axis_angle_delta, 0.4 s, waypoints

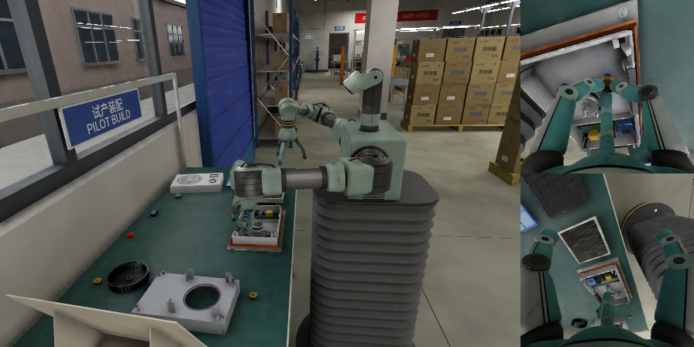R 325 -344 1044, 1 1 -100, -63 78 0, 142, tips 0 -82 147, 71 41 146, -71 41 146. L 477 20 872, -1 -1 -100, 96 28 -1, 11, tips 0 13 146, 12 -7 146, -11 -8 146. Base. Camera 257 1143 1545, 13 -92 -36, -99 -12 -3

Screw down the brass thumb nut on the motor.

right position: 0.0 0.1 0.0; thumb: 0.0 0.0 0.0; index: 0.0 0.0 0.0; middle: 0.0 0.0 0.0
left position: 0.0 0.1 -1.1; rotation: 0.01 0.00 1.00 27.1; gripper: 0.0; thumb: 0.0 -0.5 -0.3; index: -0.9 0.5 -0.5; middle: 0.8 0.6 -0.5
base: 0.0 0.0 0.0
